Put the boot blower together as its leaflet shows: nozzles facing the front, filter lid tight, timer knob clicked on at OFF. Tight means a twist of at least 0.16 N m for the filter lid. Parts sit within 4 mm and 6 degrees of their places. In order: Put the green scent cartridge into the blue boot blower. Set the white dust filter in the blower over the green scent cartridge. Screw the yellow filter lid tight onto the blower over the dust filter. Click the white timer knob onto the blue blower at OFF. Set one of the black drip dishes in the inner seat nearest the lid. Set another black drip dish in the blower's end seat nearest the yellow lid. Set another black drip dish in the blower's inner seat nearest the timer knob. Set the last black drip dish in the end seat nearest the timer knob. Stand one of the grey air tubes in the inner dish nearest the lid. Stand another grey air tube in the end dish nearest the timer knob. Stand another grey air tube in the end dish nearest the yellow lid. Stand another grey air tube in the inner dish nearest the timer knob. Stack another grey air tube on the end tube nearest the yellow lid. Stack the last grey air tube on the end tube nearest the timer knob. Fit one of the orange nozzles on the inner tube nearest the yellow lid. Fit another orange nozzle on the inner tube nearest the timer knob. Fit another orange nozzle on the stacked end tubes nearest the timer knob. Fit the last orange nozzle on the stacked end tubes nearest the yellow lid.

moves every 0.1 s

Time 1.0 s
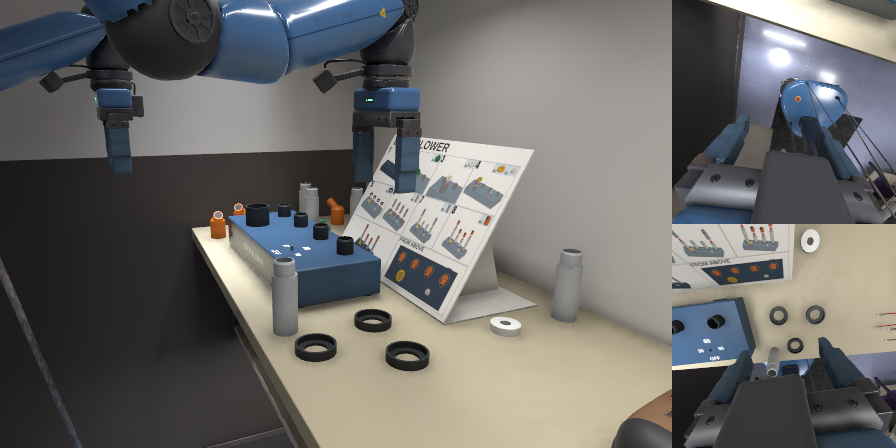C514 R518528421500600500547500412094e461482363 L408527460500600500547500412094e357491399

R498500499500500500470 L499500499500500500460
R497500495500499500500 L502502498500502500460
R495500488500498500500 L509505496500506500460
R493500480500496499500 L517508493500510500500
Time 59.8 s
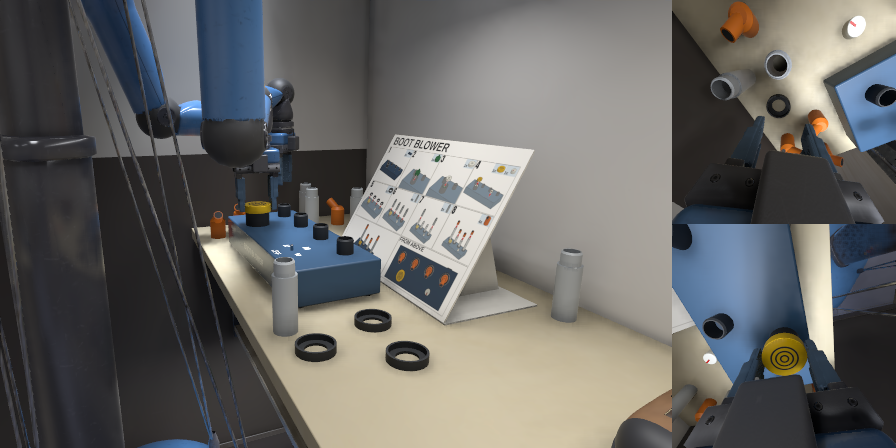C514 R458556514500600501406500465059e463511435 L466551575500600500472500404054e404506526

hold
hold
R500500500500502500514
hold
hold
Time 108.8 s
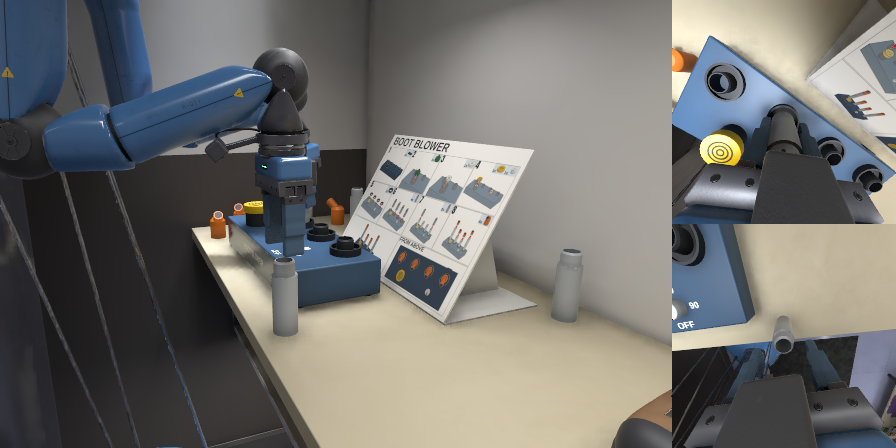C514 R483550418500600500547500412060e407510401 L483554512509599511577500437038e399511507

L500505500
hold
hold
hold
R500501501 L500500500500500500518
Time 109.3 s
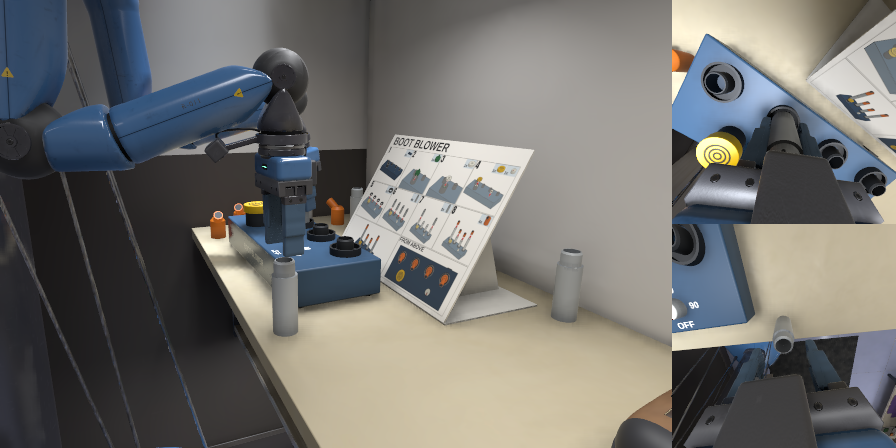C514 R483550418500600500547500412060e407510401 L483555512510599511577500437038e399511507

R500503501500499500500
R500507500499498500500
R499511500499498500500
R499517501500498500500
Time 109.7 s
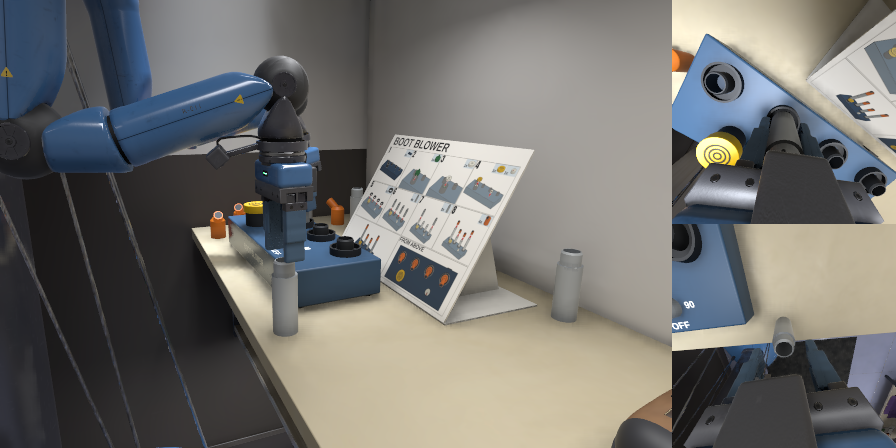C514 R483553419500600500549500413060e407510400 L483555512509599511577500437047e399511507

R500522500500498500500
R500526500
R500529500500499500500
R500527500
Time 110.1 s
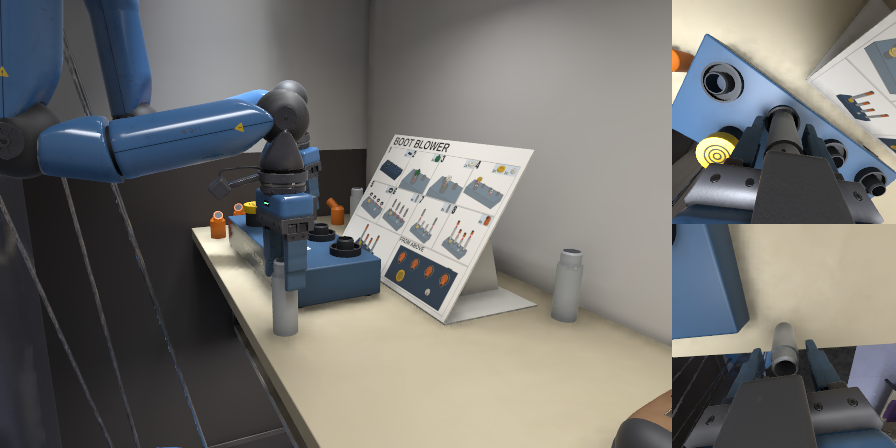C514 R483563419500600499550500414060e405510400 L483555512510599511577500437056e399511507

R500523500
R499517500
R499512500500500500472
R500507500
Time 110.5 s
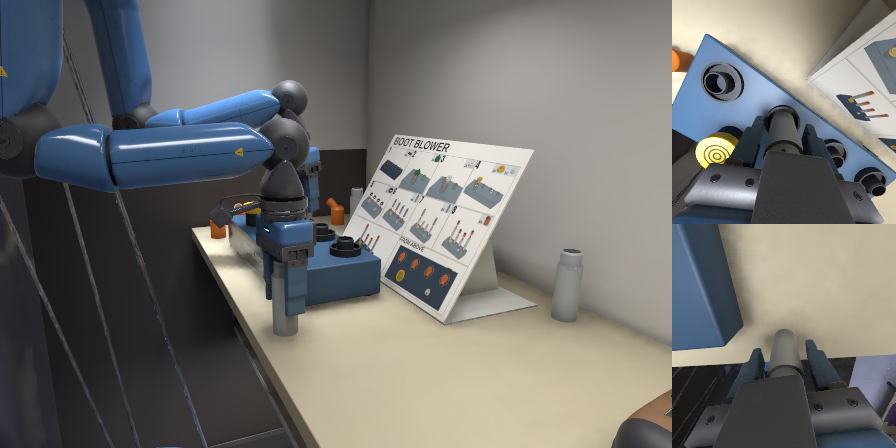C514 R482573419499600499551500414060e405510400 L483555512510599511577500437056e399511507

hold
hold
R500500500
hold
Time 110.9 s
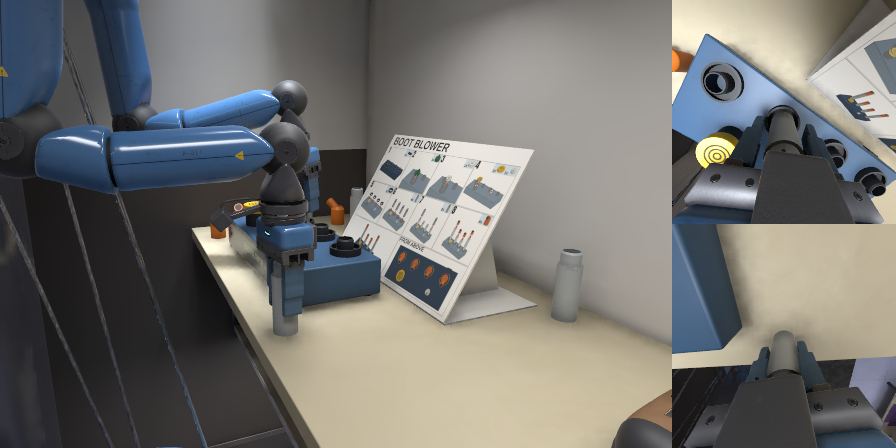C514 R483573419500600500551500414037e405510400 L483555512510599511577500437056e399511507

hold
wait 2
R500492500 L499492500500497500500
R500483501 L499483500500494500500
R502476504 L500473500499492500500
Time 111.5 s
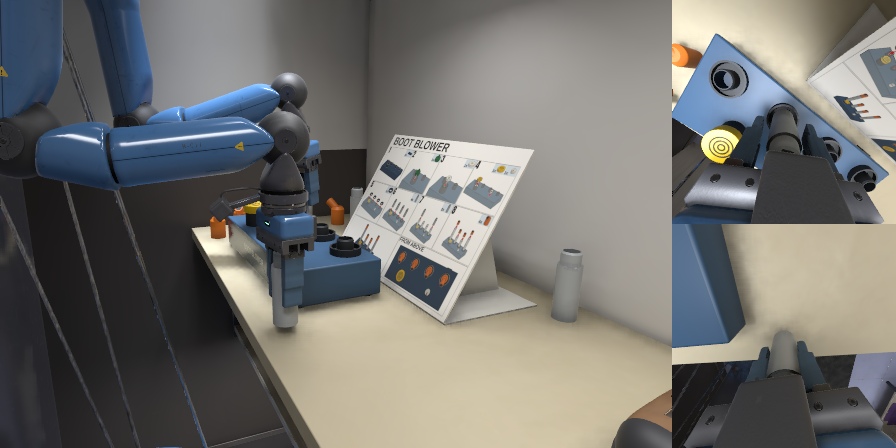C514 R483569419500600500551500414037e405510400 L483550512509599511581500441056e400511507

R505470508 L500466501499489500500
R508462514 L501463505499485496500
R510457519501500500500 L501465511498483492500
R514456525502500498500 L501472521498483492500
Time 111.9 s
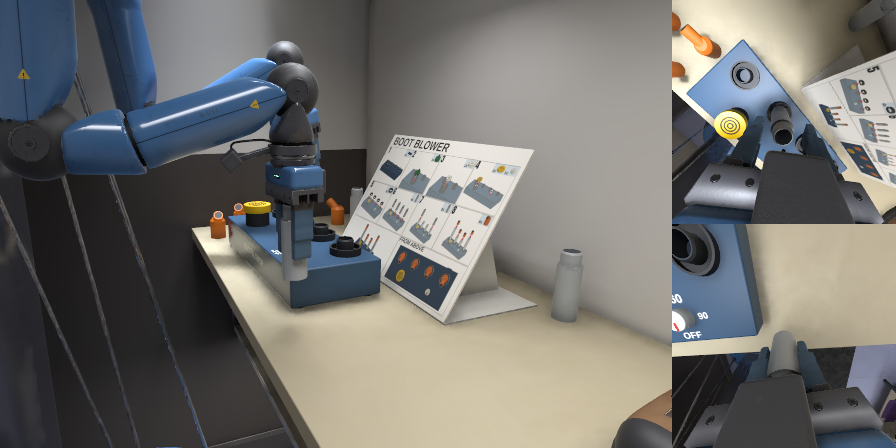C514 R487551426501600500551500414037e411511401 L483534515514598511592491461056e402510508

R517459530502500495500 L500482529499483494500
R519466533503500493500 L499495538499482497500
R520475535504500493500 L498505546499482501504
R521485537503500496500 L497510550499482504500
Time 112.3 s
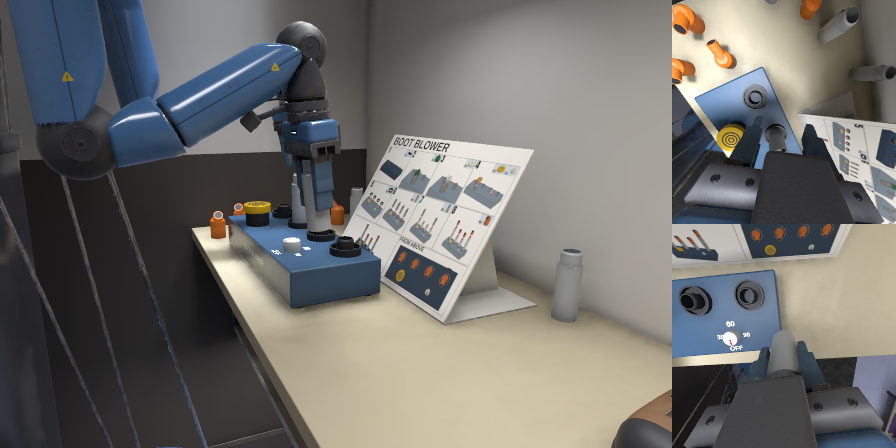C514 R495538441510599504551499414037e422511405 L483533533513598513599489488056e404510510

R521495538502500500500 L497513552499481506500
R519504536500500503500 L497515553499481507500
R517510533498500505500 L496515553499482507500
R513510527497500505500 L496514553499482505500
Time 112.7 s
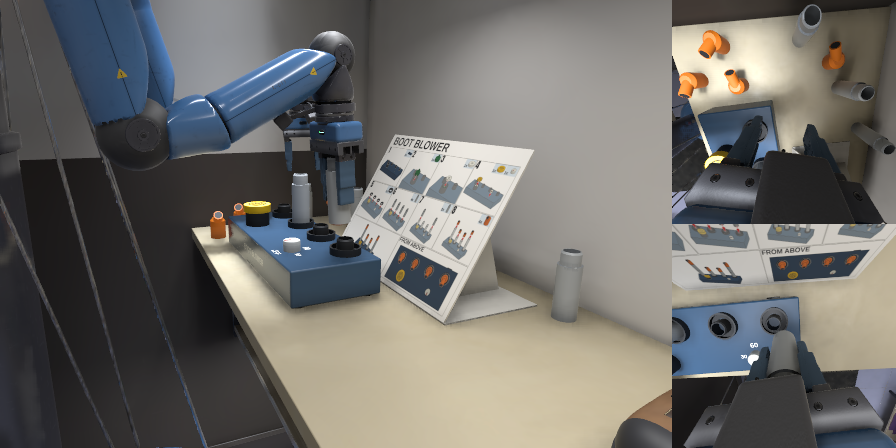C514 R503540456505600503551500414037e435509413 L481540557499599512599499516060e412508516

R509508520498500505500 L497514552500482503500
R506506512499500503500 L497514552501482502500
R503503506499500501500 L497513551501482501500
L497511548502484500500
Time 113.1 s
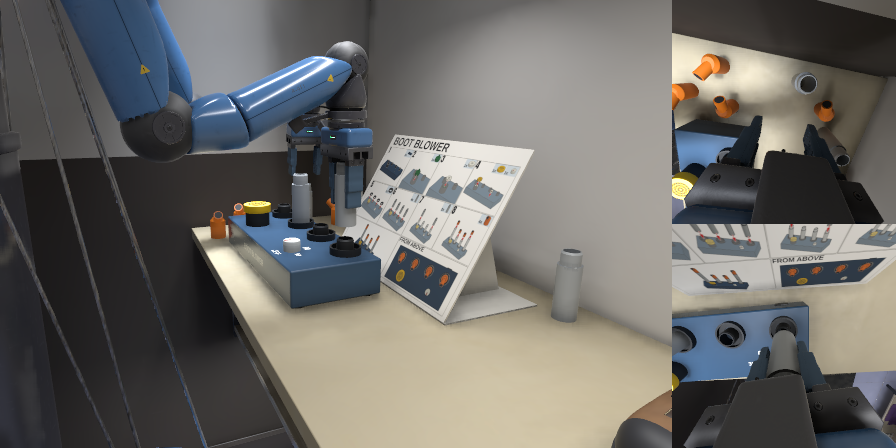C514 R506543461501600500551500414037e442507418 L480546579493599511590501543060e419505526

L498510542502486500500
L499509534502489500500
R500500500 L499507525501493500500
L500504516501496500500
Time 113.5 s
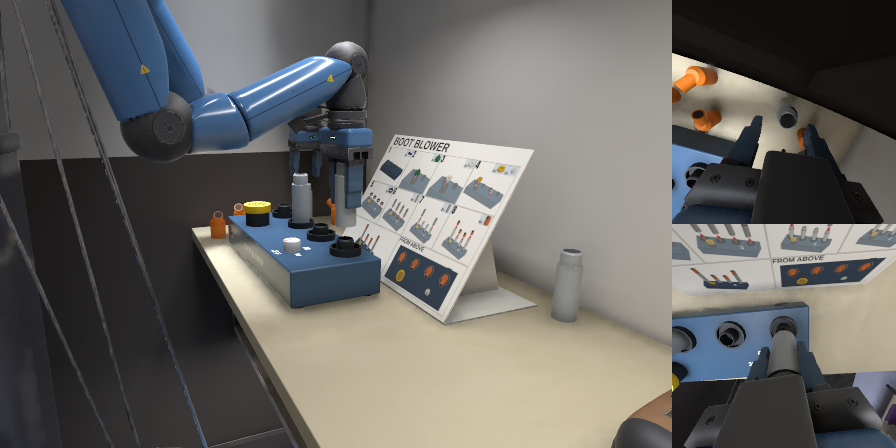C514 R506543461501600500551500414037e442507418 L480549593492599512583500556060e424501534

L500501508501498500500
L500500503
hold
hold
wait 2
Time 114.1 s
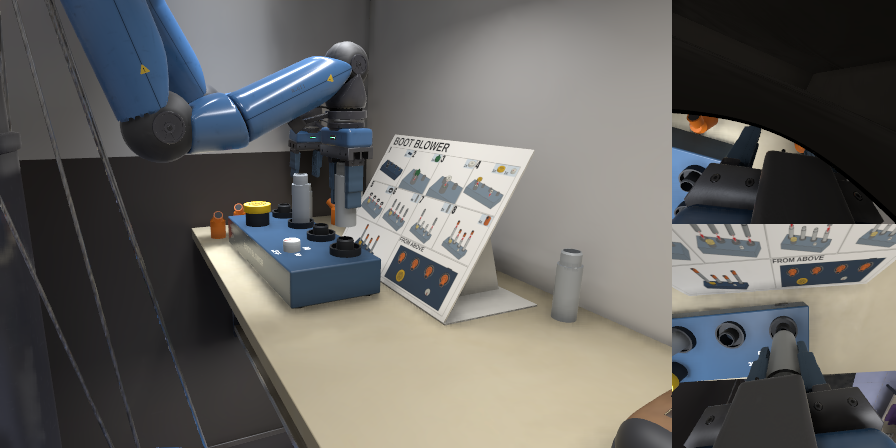C514 R506543461501600500551500414037e442507418 L480550595491599512582500557060e425500536

R500501500500500501500
R500504500
R500506500
R499508500
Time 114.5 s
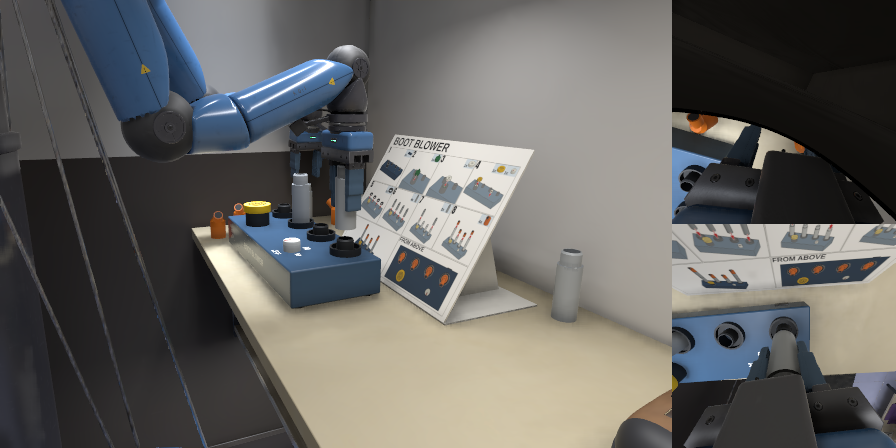C514 R506544461500600500551500414037e442507418 L480550595491599512582500557060e425500536

R499511501
R499513500
R500513500
R500513500
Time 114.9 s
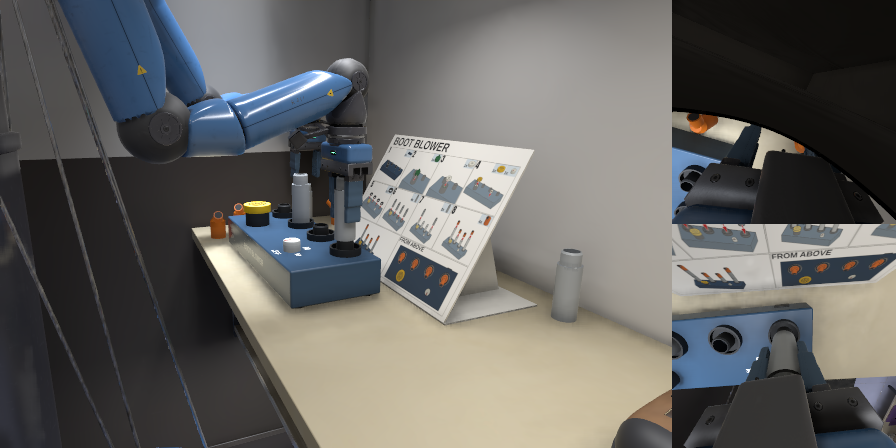C514 R506550461500600500551500414037e441507418 L480550595491599512582500557060e425500536

R500512500
R500510500
R500507500
R500504500
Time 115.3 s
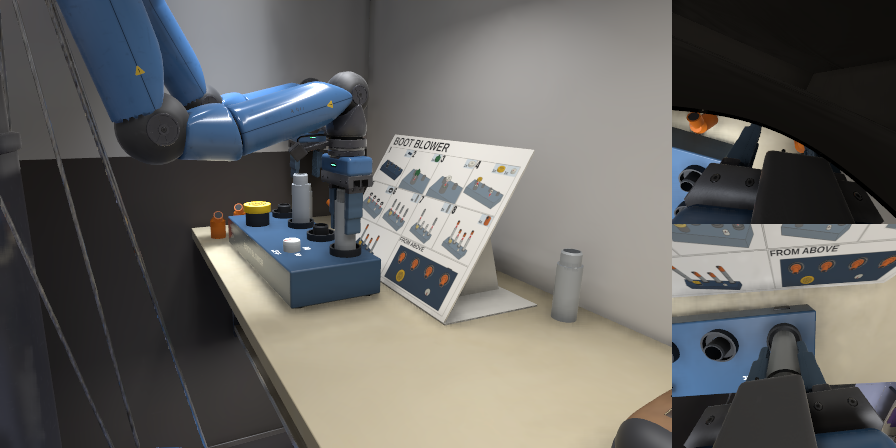C514 R506555461500600500551500414037e440507417 L480550595491599512582500557060e425500536

hold
hold
R500500500500500500519 L500505500
L500511500
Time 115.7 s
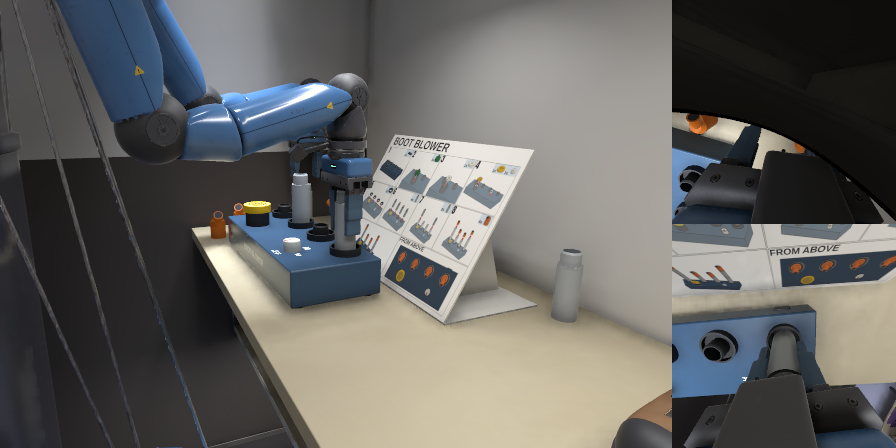C514 R506555461500600500551500414037e440507417 L480550595491599512582500557060e424500536

L500517499
L500522499
L500528500
L500531500
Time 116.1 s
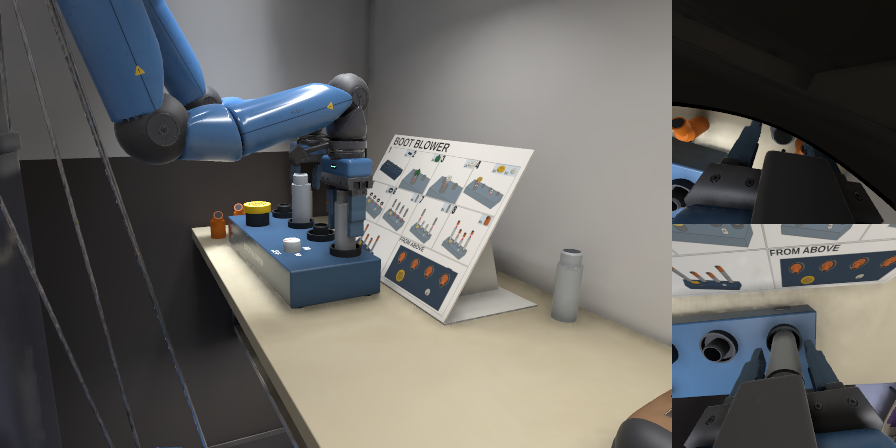C514 R506555461500600500551500414056e440507417 L480560595491599512582500557060e424500535

L499529499
L500524500
L500518500
L500512500500500500472
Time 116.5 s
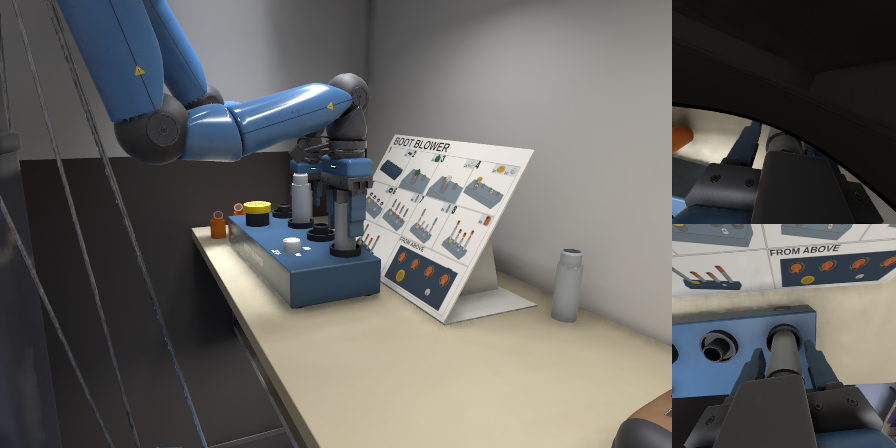C514 R506555461500600500551500414056e440507417 L480571595491599512582500557060e425500536

L500507500
hold
hold
hold
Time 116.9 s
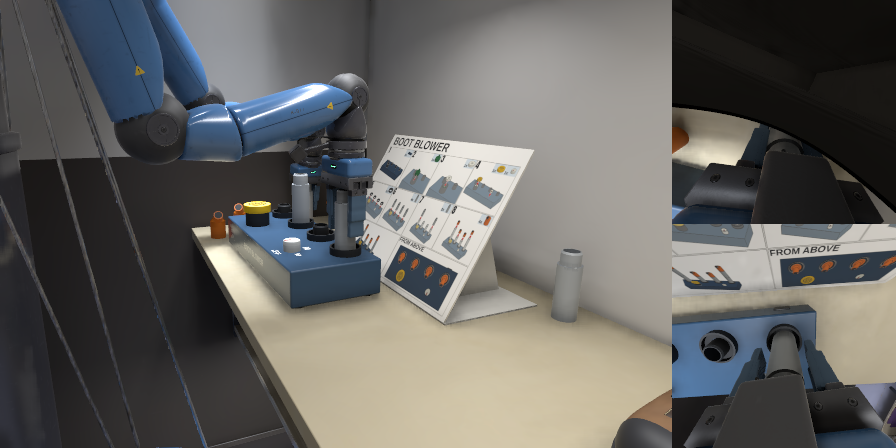C514 R506555461500600500551500414056e440507417 L480573595491599512582500557038e426499537

hold
hold
hold
R495496497 L499494495500502500500
R489491493 L498487491499505500500
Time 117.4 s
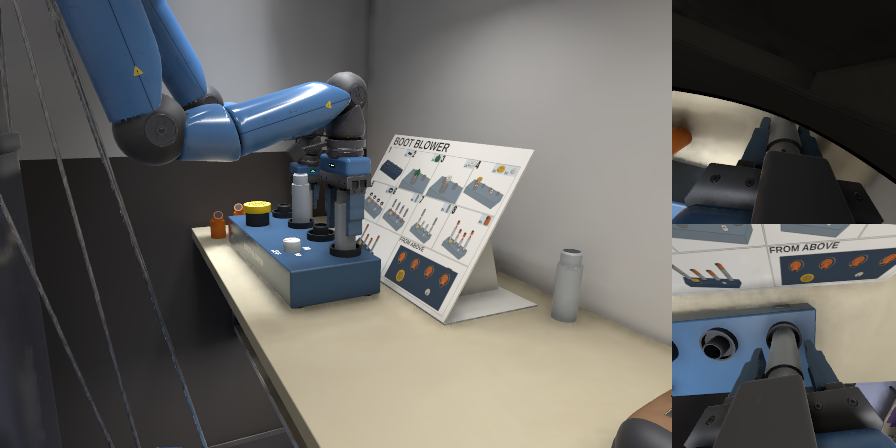C514 R504554460500600500551500414056e439508417 L480572593491599512584500555038e425500536

R484485489 L497480486499507500500
R481482485 L497473481500509499500
R483481479500500499500 L496466476500512499500
R487482473501499498500 L496462473499515500500
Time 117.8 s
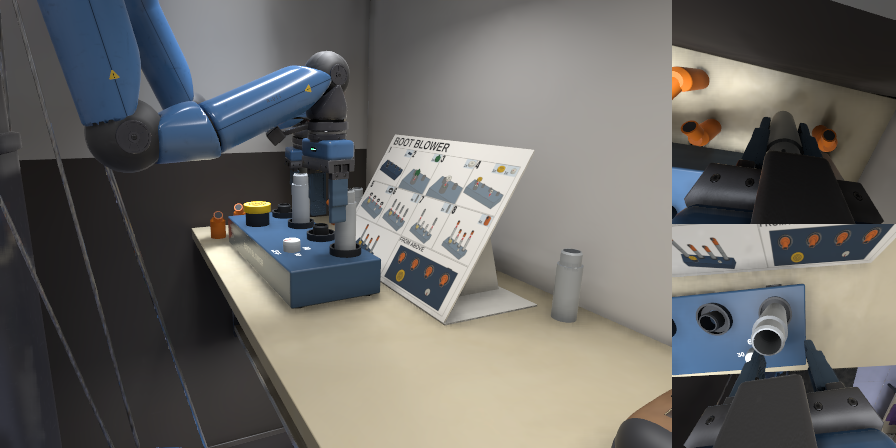C514 R497546453501600501551500414056e433510412 L478559584495599513591499541038e419504529

R495486467501499497500 L496459472499515501500
R503491463501499497504 L496459471499515501500
R512496460500499499500 L496464470499515500500
R518500457498499500500 L496469468500516500500
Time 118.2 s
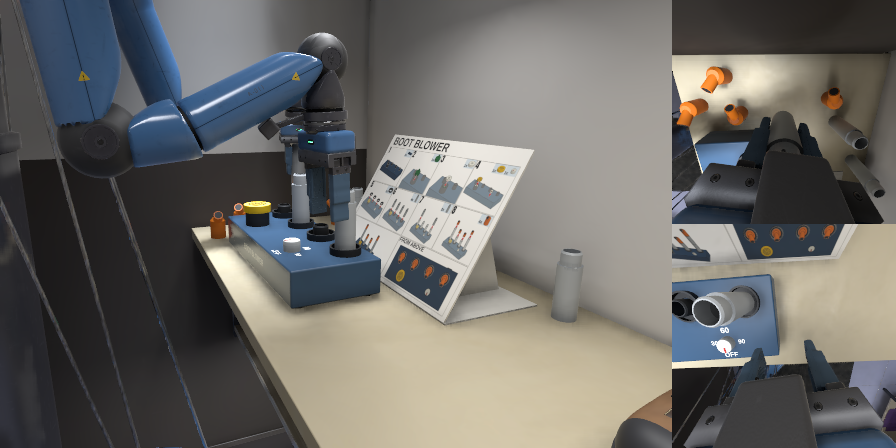C514 R499543438504600502552500415056e427511407 L477544573498599513598500521038e414507523

R521501455498498500500 L496476466501516499500
R521501456 L495485463502515498500
R519501459499499500500 L494496460501515499500
R517501464498499500500 L493504458500515500500
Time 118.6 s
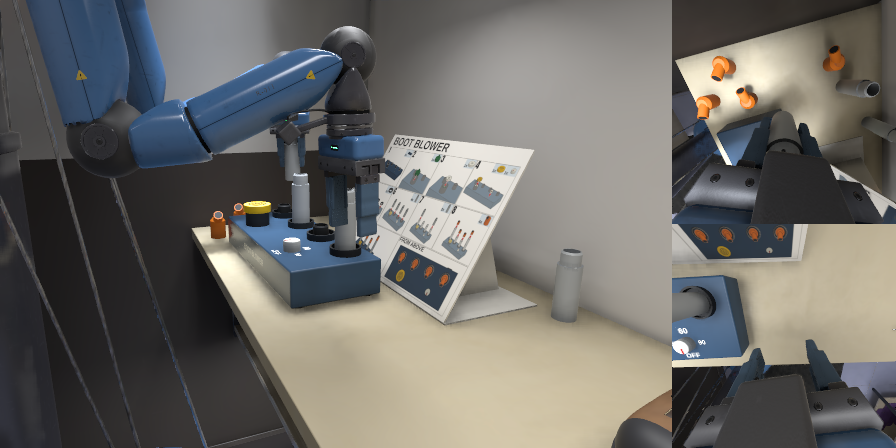C514 R508543417504600501554499416060e430510405 L474537554503599515600497494038e406509515

R513500472498499501500 L493508459499513502500
R510500480 L494511464499511502500
R507500488 L496510471499509501500
R503500494 L497508478500506501500
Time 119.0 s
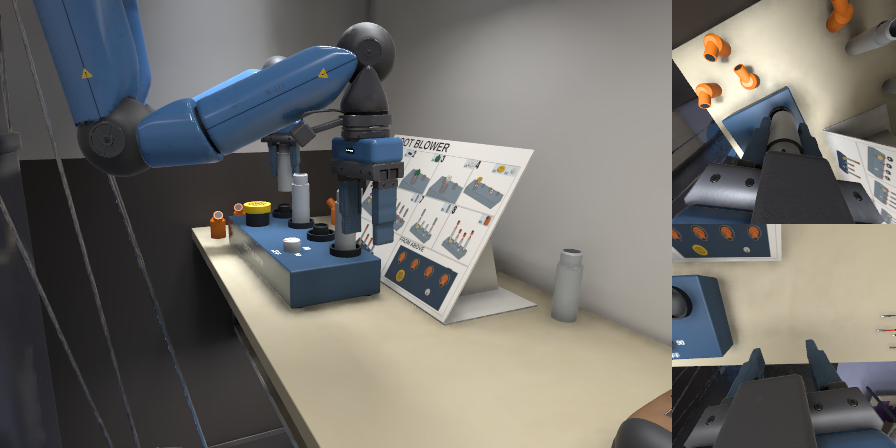C514 R512543409503600500555498416060e434510404 L472541540504599514598500479038e398511510

L498505487500503500500
L498502494
R500500500 L499500497
hold
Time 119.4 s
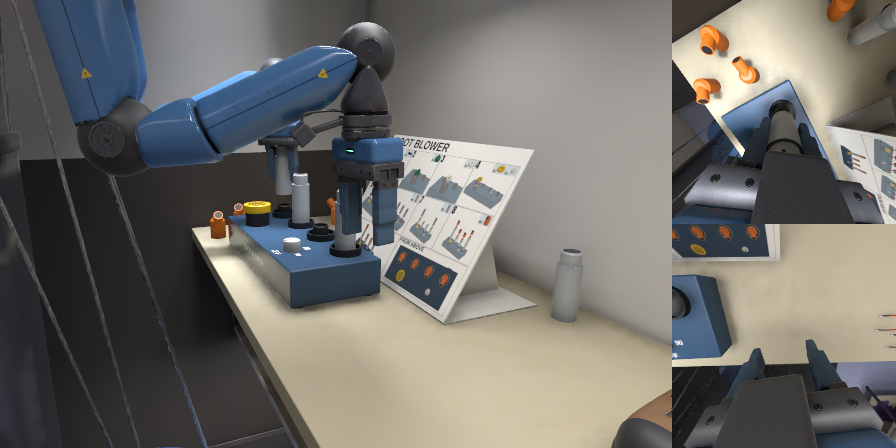C514 R512543409503600500555498416060e434510404 L471542537504599514597499477038e396511509

hold
hold
L500501501
L500503500500500501500
L500505500
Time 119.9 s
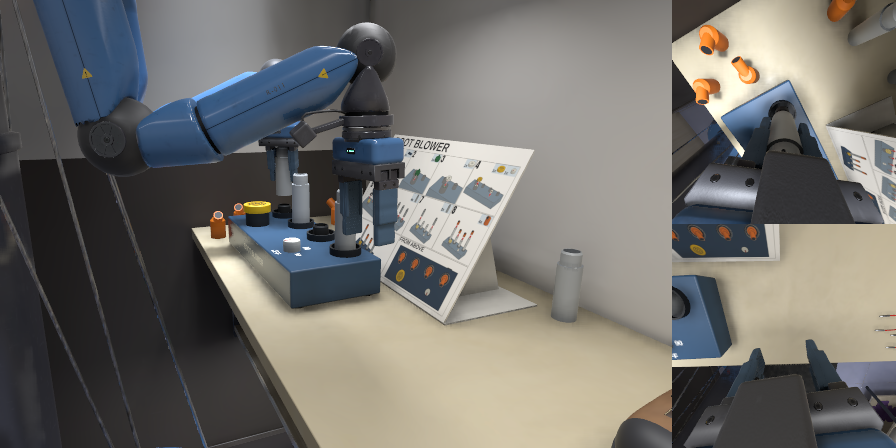C514 R512543409503600500555498416060e434510404 L471543537503599514597500477038e396511509

L500507500
L500509500
L500510500
L499511500
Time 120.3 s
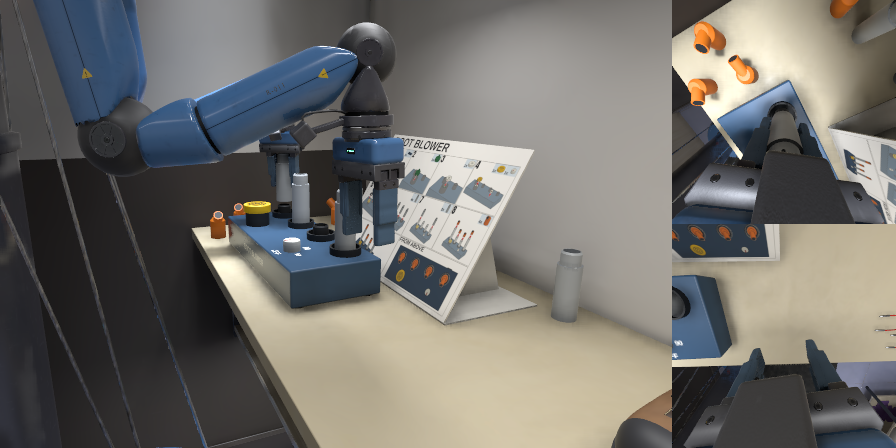C514 R512544409503600500555498416060e434510404 L471547537503599514597500477038e395511509

L499511500
L500511500
L500511500
L500509500
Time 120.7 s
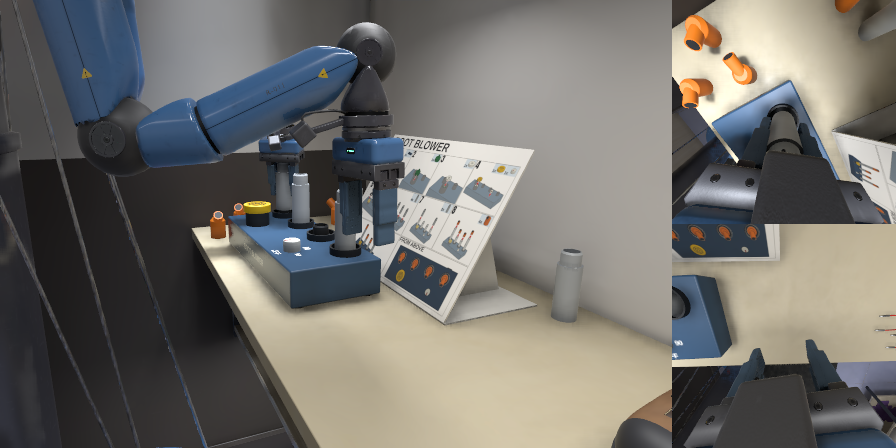C514 R512543409503600500555498416060e434510404 L471552537503599514597500477038e394511508

L500507500
L500505500
L500503500
L500502500
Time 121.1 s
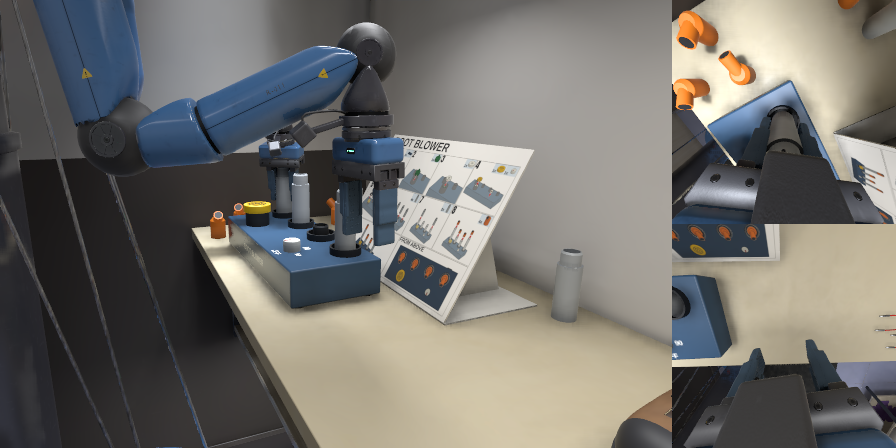C514 R512543409503600500555498416060e434510404 L471555537503599514597500477038e393511508

hold
hold
L500500500501501500518
hold
L500500500500500500500
